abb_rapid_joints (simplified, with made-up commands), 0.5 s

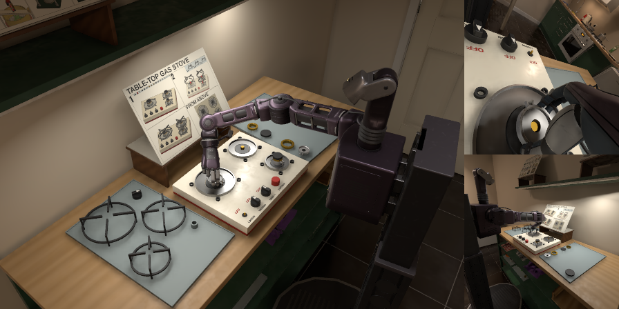R joints 85 14 -101 49 132 -78 -95, 539 -14 877, 0 0 -100, -53 85 0, 51, tips 13 8 105, 20 71 106, 5 71 105, -8 36 47, -18 35 43. Torso joints 633. Base. Camera -11 914 1873, 35 -69 -64, -89 -46 0
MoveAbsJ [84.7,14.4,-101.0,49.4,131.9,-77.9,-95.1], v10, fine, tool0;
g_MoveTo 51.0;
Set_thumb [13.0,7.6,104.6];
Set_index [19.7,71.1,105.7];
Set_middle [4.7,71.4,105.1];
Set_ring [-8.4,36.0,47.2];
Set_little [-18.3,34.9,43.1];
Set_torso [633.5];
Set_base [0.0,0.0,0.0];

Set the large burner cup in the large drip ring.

MoveAbsJ [84.7,14.5,-101.1,49.5,131.9,-77.9,-95.0], v10, fine, tool0;
g_MoveTo 66.2;
Set_thumb [13.0,-0.4,104.6];
Set_index [20.0,78.7,105.6];
Set_middle [4.6,79.0,105.1];
Set_ring [-8.4,35.0,50.2];
Set_little [-18.3,34.0,46.1];
Set_base [0.0,-0.1,0.0];
